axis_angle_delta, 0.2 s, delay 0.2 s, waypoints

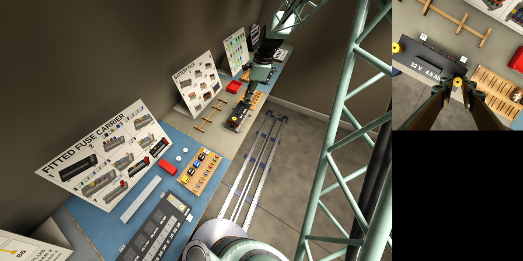R 772 358 966, 0 0 -100, 93 36 0, 23. Base. Camera 41 252 1513, 50 34 -80, 57 -82 0

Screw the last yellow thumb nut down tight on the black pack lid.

position: 0.0 0.0 0.0; rotation: 0.01 0.01 -1.00 20.0; gripper: 1.4
base: -0.1 0.0 0.0
